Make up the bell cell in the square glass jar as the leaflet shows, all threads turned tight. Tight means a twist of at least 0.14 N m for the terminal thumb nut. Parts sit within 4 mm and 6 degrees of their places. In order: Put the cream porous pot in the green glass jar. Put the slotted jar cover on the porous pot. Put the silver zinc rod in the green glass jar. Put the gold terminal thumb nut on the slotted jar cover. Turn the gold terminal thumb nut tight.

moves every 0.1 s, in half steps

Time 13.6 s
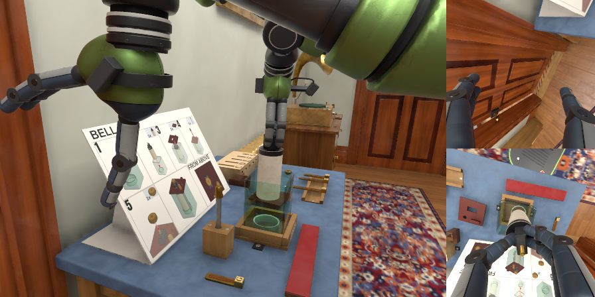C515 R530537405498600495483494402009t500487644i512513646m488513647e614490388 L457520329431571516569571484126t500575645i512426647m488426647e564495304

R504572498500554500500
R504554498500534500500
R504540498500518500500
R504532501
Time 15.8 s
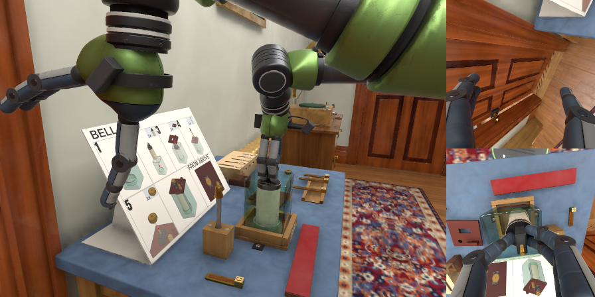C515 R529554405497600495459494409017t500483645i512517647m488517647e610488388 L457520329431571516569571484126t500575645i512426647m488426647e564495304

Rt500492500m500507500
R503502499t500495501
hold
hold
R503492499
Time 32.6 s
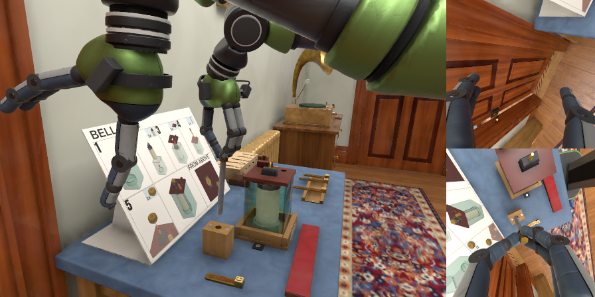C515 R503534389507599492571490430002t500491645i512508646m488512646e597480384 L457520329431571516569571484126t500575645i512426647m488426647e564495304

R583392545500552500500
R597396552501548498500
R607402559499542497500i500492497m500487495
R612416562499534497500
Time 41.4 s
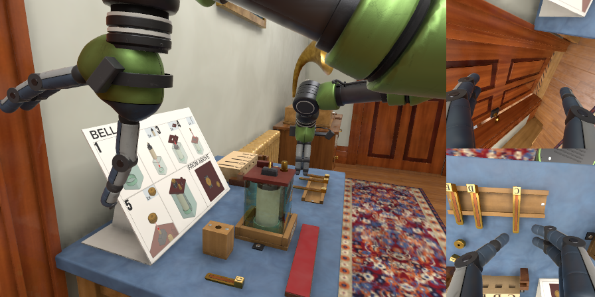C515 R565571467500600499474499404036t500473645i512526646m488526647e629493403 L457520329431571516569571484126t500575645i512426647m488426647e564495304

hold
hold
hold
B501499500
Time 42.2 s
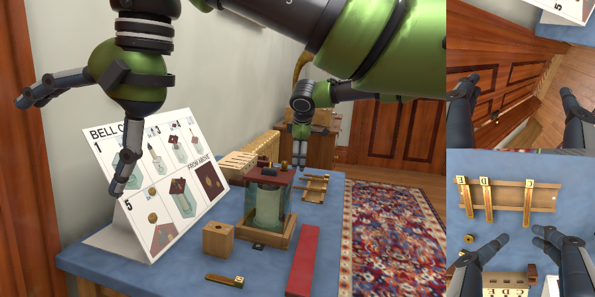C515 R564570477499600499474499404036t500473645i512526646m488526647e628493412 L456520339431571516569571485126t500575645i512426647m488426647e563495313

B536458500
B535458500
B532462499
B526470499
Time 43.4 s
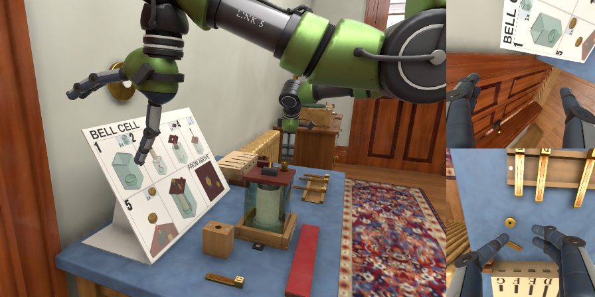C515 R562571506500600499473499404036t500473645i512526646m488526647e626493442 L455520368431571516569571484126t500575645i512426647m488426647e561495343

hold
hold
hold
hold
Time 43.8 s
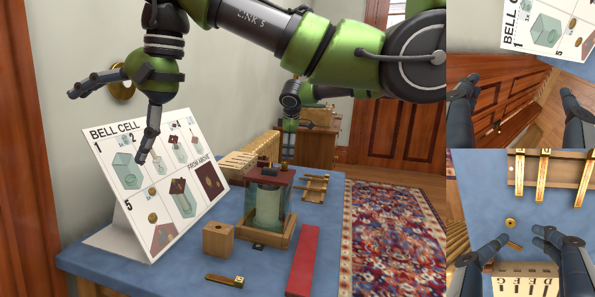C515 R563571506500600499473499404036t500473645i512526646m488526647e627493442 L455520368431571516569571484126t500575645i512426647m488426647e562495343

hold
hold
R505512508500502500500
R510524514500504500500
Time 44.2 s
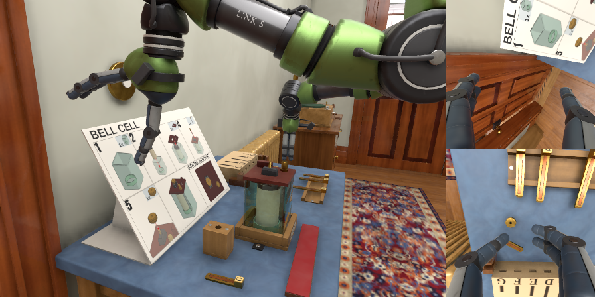C515 R563572507500600499473499404036t500473645i512526646m488526647e626493442 L455520368431571516569571484126t500575645i512426647m488426647e562495343

R514538523500508500500
R516546527500510500500
R512542525500508500500
R510532518500506500500
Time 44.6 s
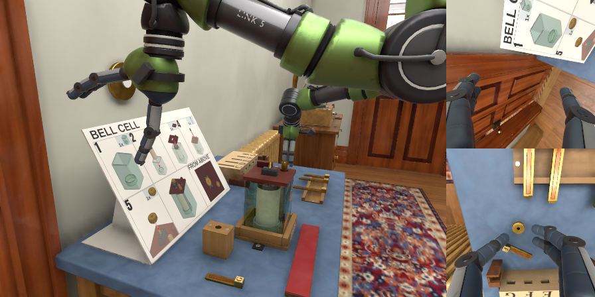C515 R565579511500600498468498405036t500473645i512526646m488526647e623491446 L455520368431571516569571484126t500575645i512426647m488426647e562495343

R505516510
hold
hold
R503502499
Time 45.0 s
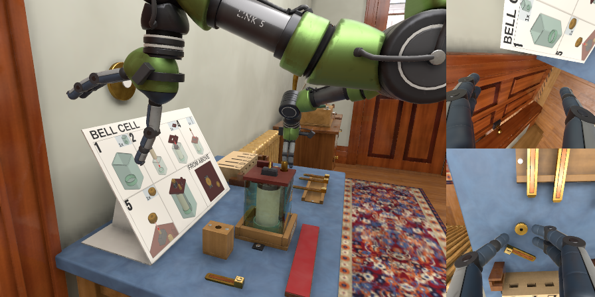C515 R565581512500600498467498406036t500473645i512526646m488526647e622491448 L455520368431571516569571484126t500575645i512426647m488426647e562495343

hold
hold
hold
R501518498
R502536497499500502500
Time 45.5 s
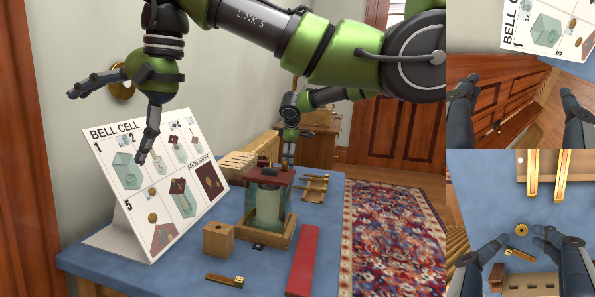C515 R565582512500600498467498406036t500473645i512526646m488526647e622490448 L455520368431571516569571484126t500575645i512426647m488426647e562495343

R502544497
R501540498
R501528498
hold
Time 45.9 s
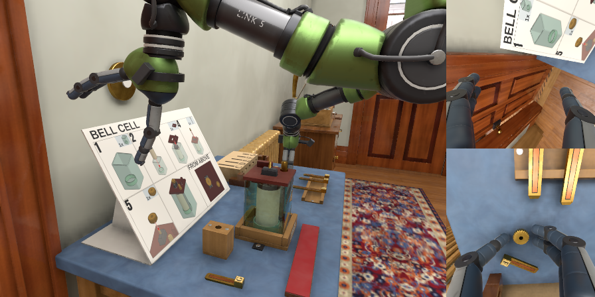C515 R565588512499600498467498406036t500473645i512526646m488526647e618489450 L455520368431571516569571484126t500575645i512426647m488426647e562495343

hold
R503502499
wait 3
Rt500508500i500493500m500494499
Rt500510500i500490500m500494499
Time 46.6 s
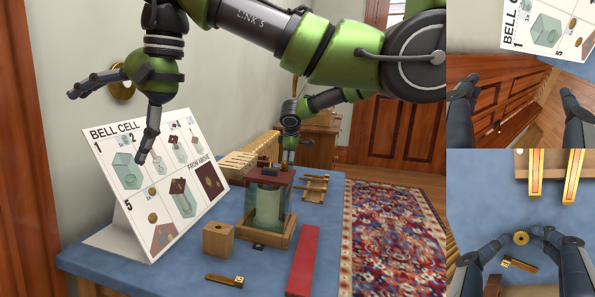C515 R565589512499600498467498406031t500476645i512524646m488524647e618488451 L455520368431571516569571484126t500575645i512426647m488426647e562495343

Rt500507500m500495500
Rt500505500i500496500m500496500
Ri500497500m500496500
Ri500501500m500495500
Rt500505498i500496499m500497499
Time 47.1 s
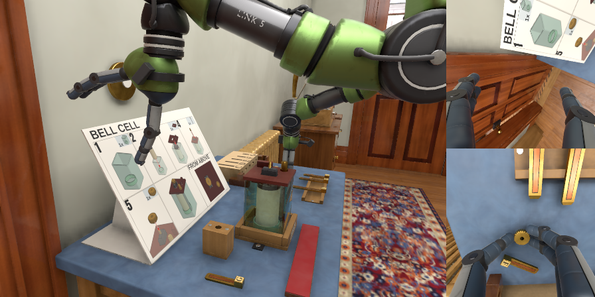C515 R565588512499600498467498406020t500481646i512518647m488519647e618488451 L455520368431571516569571484126t500575645i512426647m488426647e562495343

Rt500514494i500490496m500491496
R501496498t500518492i500486495m500488495
R500482500500498500500t500512495i500491497m500491497
R494462491500492500500t500511496i500490497m500490497
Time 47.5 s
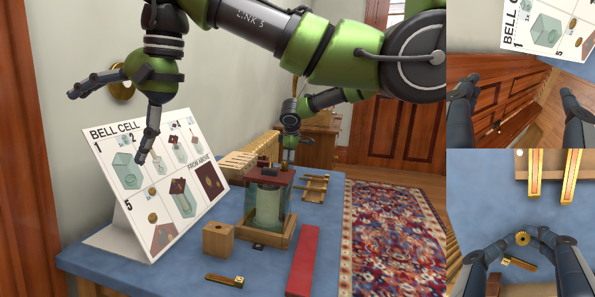C515 R565587512499600498468498405016t500484644i512516646m488519646e619489450 L455520368431571516569571484126t500575645i512426647m488426647e562495343

R482440476500484500500t500511496m500489497
R466424454500470500500
R446416429499456502500t500513495i500489496m500488496
R432418410497444501500t500514494i500488495m500487495
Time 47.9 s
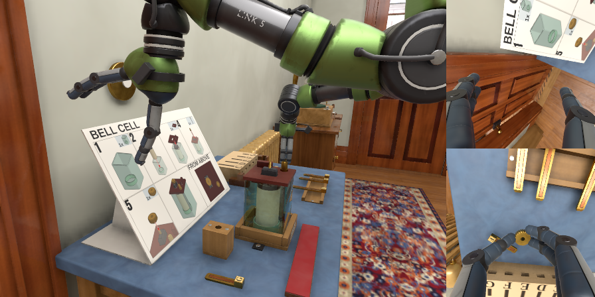C515 R558573503499600498487498401015t500484644i512516646m488518646e625493443 L455520368431571516569571484126t500575645i512426647m488426647e562495343

R423424399497436501500t500515494i500487495m500486495
R417432393497430501500
R416438390497426501500i500488496m500487495
R415442389497424501500
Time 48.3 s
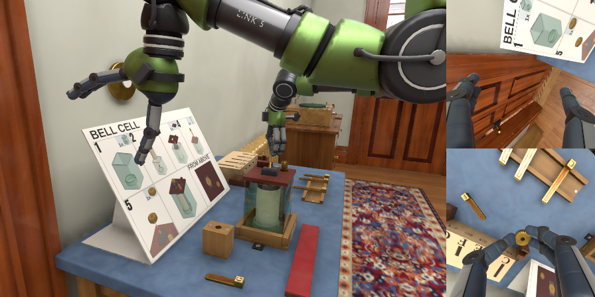C515 R544561484501600497529497404015t500484644i512516646m488518646e627494436 L455520368431571516569571484126t500575645i512426647m488426647e562495343

R413444388497424501500
R411448387497426501500
R411450387497430501500
R416454390498438499500
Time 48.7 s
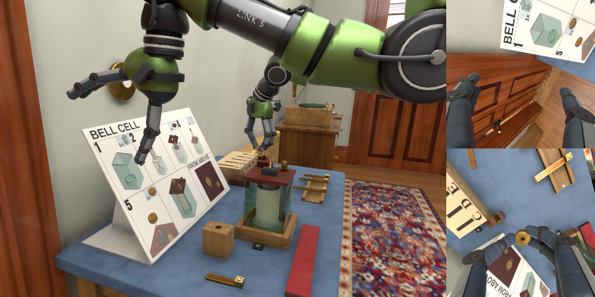C515 R528552464503600497567495426015t500484644i512516646m488518646e623493433 L455520368431571516569571484126t500575645i512426647m488426647e562495343

R423460399498450499500t500514495
R438468416497464501500
R456478440497476501500
R475488465
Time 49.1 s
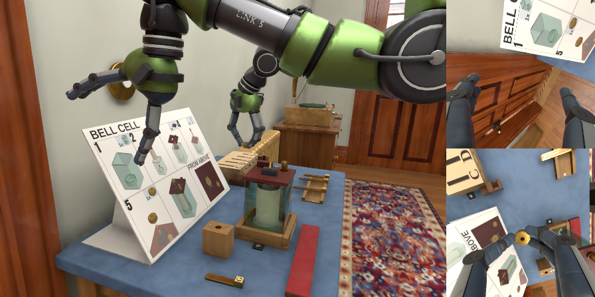C515 R518547451505600497581495442015t500484644i512515646m488518646e616491430 L455520368431571516569571484126t500575645i512426647m488426647e562495343

R489494483t500513495i500489496m500488496
Ri500490496m500489496
Rt500512495
hold
hold
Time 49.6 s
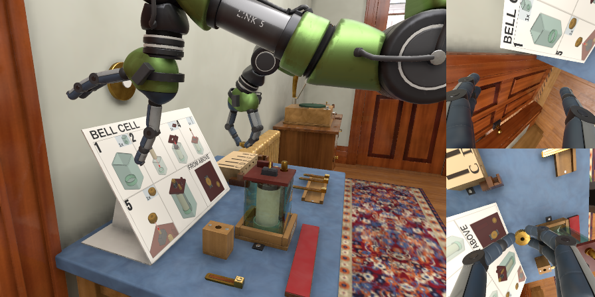C515 R516546449505600497582494443015t500484644i512515646m488518646e614490430 L455520368431571516569571484126t500575645i512426647m488426647e562495343

B496500500
B485501500
B470502500
B457502500
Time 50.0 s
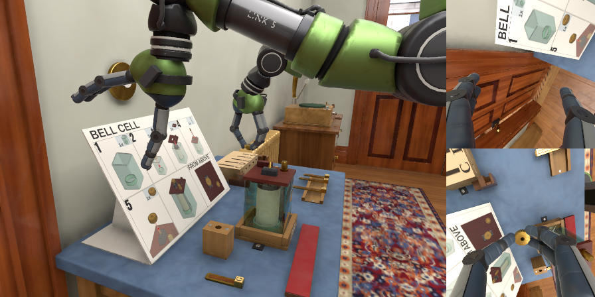C515 R522547444505600496582494443015t500484644i512515646m488518646e620491426 L460521363432571516569570484126t500575645i512426647m488426647e567495338

B448503500
B446503500
B450503500
B459502500
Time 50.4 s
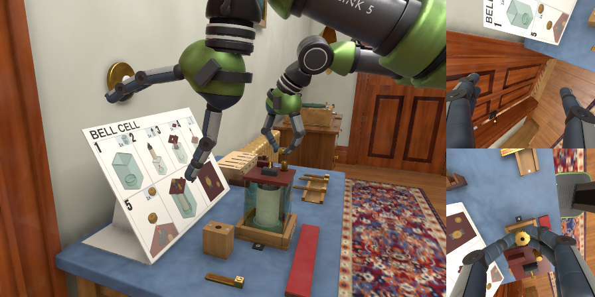C515 R542545427504600497582495443015t500484644i512515646m488518646e637491411 L480519346431570516569571485126t500575645i512426647m488426647e584495324

B472501500
B488500500
hold
hold
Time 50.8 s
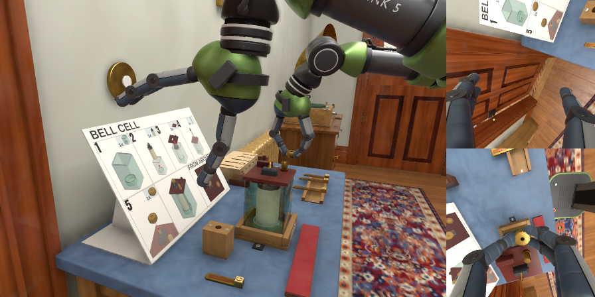C515 R544546426505600497582494443015t500484644i512515646m488518646e642490406 L483520345431571516569571484126t500575645i512426647m488426647e589495319

hold
R505498496500498500500
hold
hold
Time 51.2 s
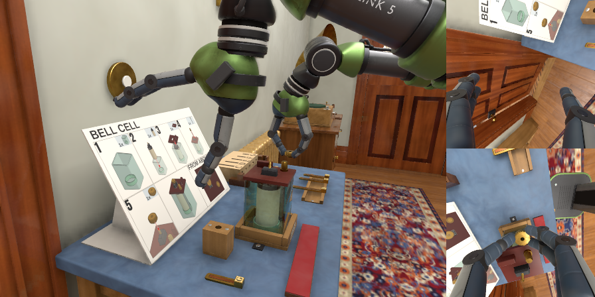C515 R544546425505600497583494444015t500484644i512515646m488518646e642490407 L483520344431571516569571484126t500575645i512426647m488426647e590495319

hold
hold
hold
hold
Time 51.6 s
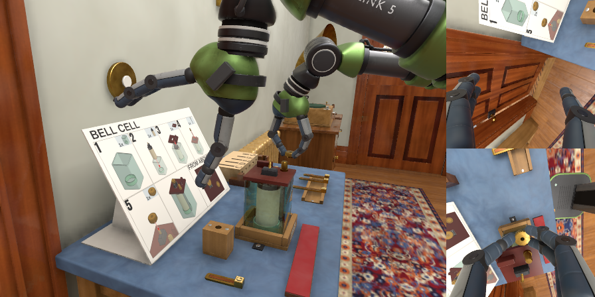C515 R544546426505600497583494444015t500484644i512515646m488518646e642490407 L482520345431571516569571484126t500575645i512426647m488426647e589495319

hold
hold
R496492488500498500500
R483484475500494500500
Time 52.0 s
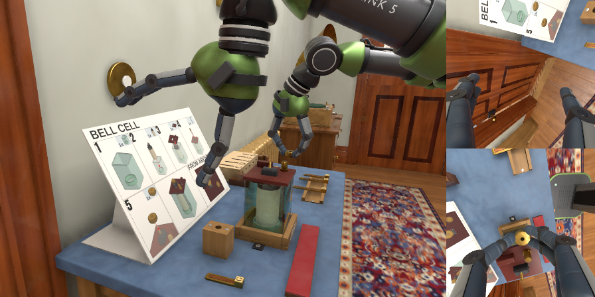C515 R544545424505600497583494444015t500484644i512515646m488518646e642490406 L483520344431571516569571484126t500575645i512426647m488426647e590495319

R464470453500486500500
R450462434500478500500
R442458421501472503500
R441464418501472503500
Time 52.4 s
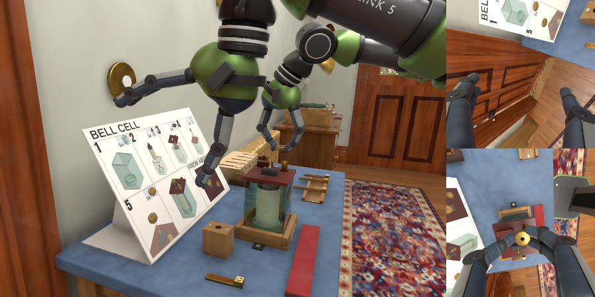C515 R535539413505600498590495456015t500484644i512515646m488518646e635487404 L483520345431571516569571484126t500575645i512426647m488426647e589495319

R452480431499478502500
R468498450500484500500
R484514473
R493518488
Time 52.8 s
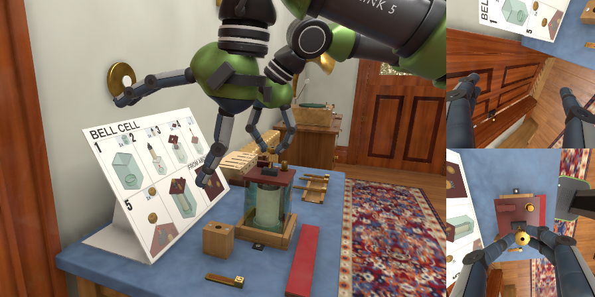C515 R529539405505600499593494464015t500484644i512515646m488518646e629484401 L483520344431571516569571484126t500575645i512426647m488426647e590495319

R501516498499500502500
hold
hold
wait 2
R502500501
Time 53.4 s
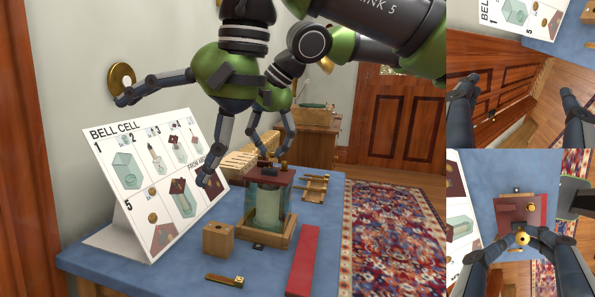C515 R529540405505600498593495464015t500484644i512515646m488518646e629484401 L483520344431571516569571484126t500575645i512426647m488426647e590495319

R501504503
R501510506501500503500
R501514506
R502516504
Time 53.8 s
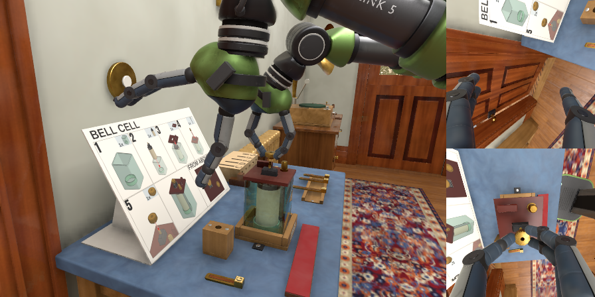C515 R528541405504600498593496464015t500484644i512515646m488518646e629484401 L483520344431571516569571484126t500575645i512426647m488426647e590495319

R502514501
R502512501
R502508501
hold
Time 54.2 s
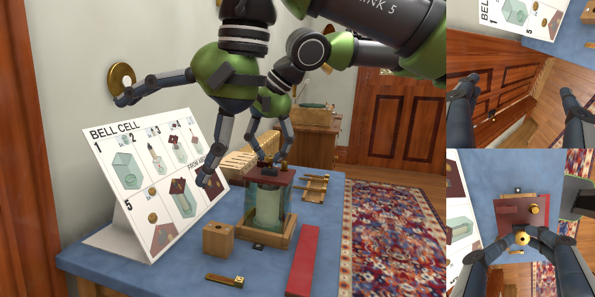C515 R528543405504600498593496464015t500484644i512515646m488518646e629484401 L483520344431571516569571484126t500575645i512426647m488426647e590495319

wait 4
R504500501
hold
R504500501
hold
hold
R504506501
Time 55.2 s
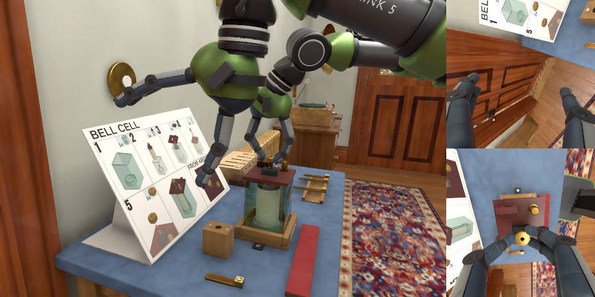C515 R528543406504600498593496464015t500484644i512515646m488518646e629484401 L483520344431571516569571484126t500575645i512426647m488426647e590495319

R504510501
R504512501
R503512499500504500500
R503510502499532497500
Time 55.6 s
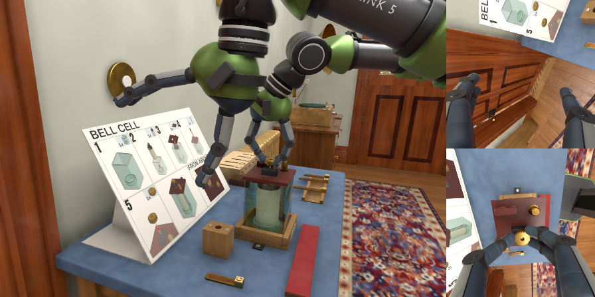C515 R528545406504600498592496462015t500484644i512515646m488518646e629484401 L483520344431571516569571484126t500575645i512426647m488426647e590495319

R503506502498566496500t500512496m500488495
R503502502496600495500
R504500501494620494500
R506500502494632494500
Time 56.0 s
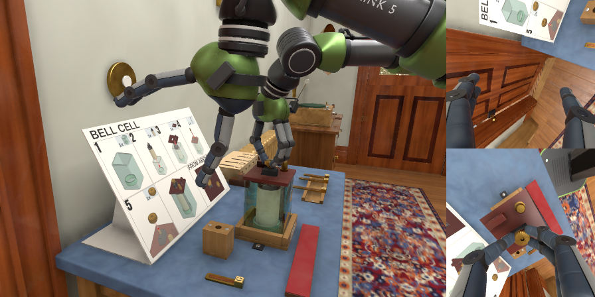C515 R529546406505600492555491417015t500484645i512515646m488518646e623480400 L483520344431571516569571484126t500575645i512426647m488426647e590495319

R506500502493636496500
R506500502492636497500
R506500502491636499500
R507500500492638502500
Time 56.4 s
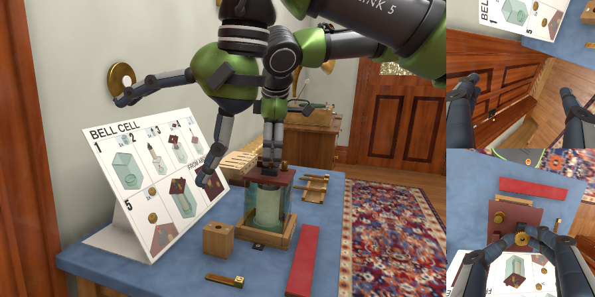C515 R529546406496599486476486404015t500484645i512515646m488518646e613472399 L483520345431571516569571484126t500575645i512426647m488426647e590495319

R507500497493638503500
R507500497495636504500
R505500496496636502500
R505498496497636501500
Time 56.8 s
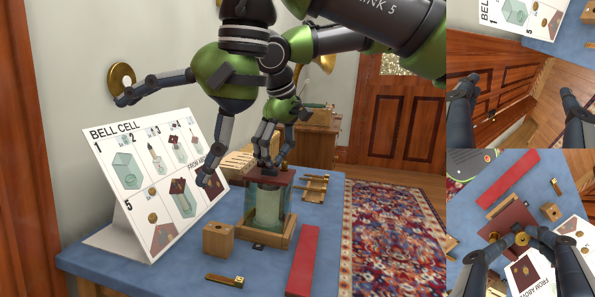C515 R530546405484598492413482454015t500484645i512515646m488518646e607466401 L483520344431571516569571484126t500575645i512426647m488426647e590495319

R503498495498638499500
R502498497498638499500
R499500497498638499500
R499500497499636502500
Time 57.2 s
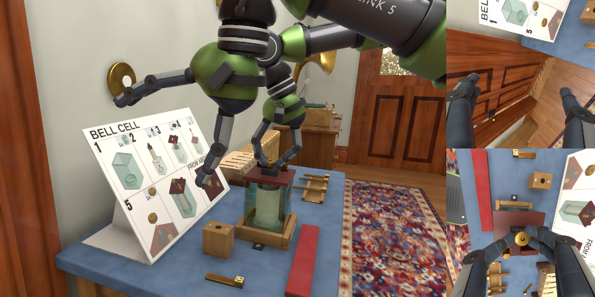C515 R529546404484599506407483533015t500484645i512515646m488518646e604462404 L483520344431571516569571484126t500575645i512426647m488426647e590495319

R499500497499636502500
R498500499499638502500
R497500501499638502500
R496500502499638502500
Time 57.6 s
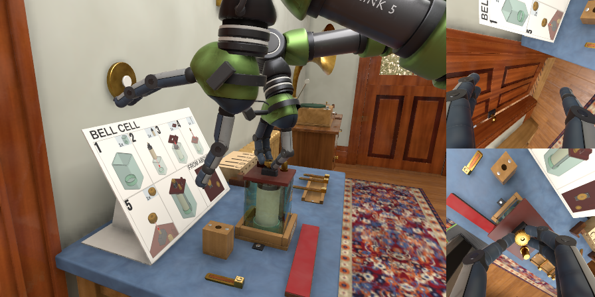C515 R529546404494598516462483591015t500484645i512515646m488518646e609467406 L483520344431571516569571484126t500575645i512426647m488426647e590495319

R498500503499638502500
R498500503501638503500
R498500506501638503500
R498500506501636503500
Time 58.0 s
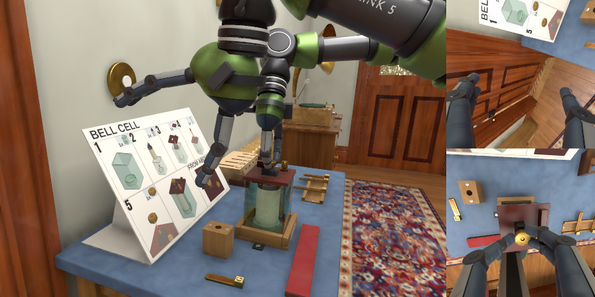C515 R528546404507598516532483593015t500484645i512515646m488518646e615474406 L483520344431571516569571484126t500575645i512426647m488426647e590495319

R498500506502634501500
R500500507503622502500
R500500507503604502500
R499500504502568504500
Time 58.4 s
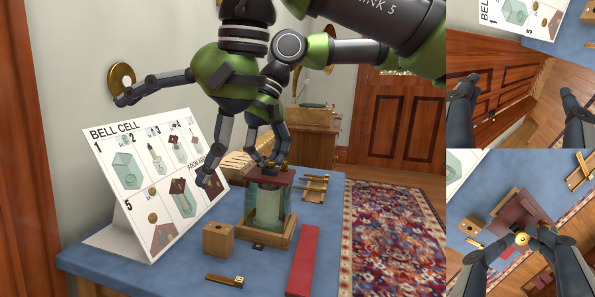C515 R528546405517598506590482541015t500484645i512515646m488518646e620478405 L483520344431571516569571484126t500575645i512426647m488426647e590495319

hold
R502498501502512501500
hold
hold
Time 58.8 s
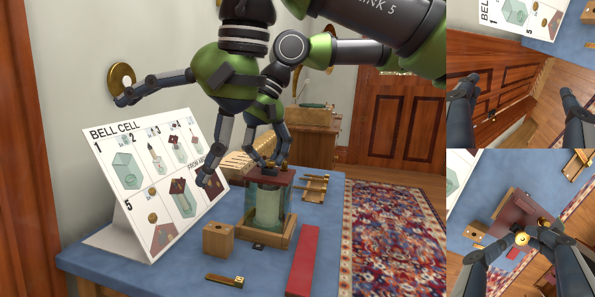C515 R528546405516599505593483532015t500484645i512515646m488518646e621479404 L483520345431571516569571484126t500575645i512426647m488426647e590495319

hold
R504496501500498500500t500509497i500492498m500490497
R506494499t500503499i500497499m500497499
R506494499500496500500t500499500i500501500m500501500
R506496499501488498500t500498500i500502500m500502500
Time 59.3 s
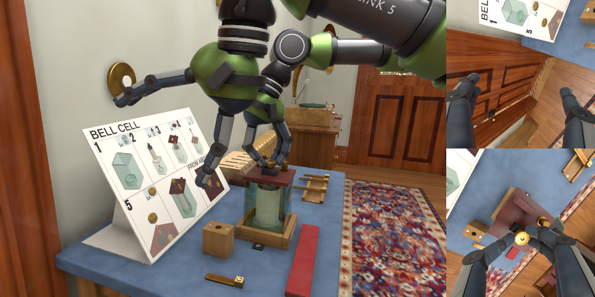C515 R528546405516599505593483533018t500483645i512516646m488519646e622479404 L483520345431571516569571484126t500575645i512426647m488426647e590495319

R506498499501460498500t500497500i500503500m500503500
R506500499500426500500t500496500i500504500m500504500
R507502497500394500500t500492500i500507500m500506500
R507500497500370500500t500492500m500504500
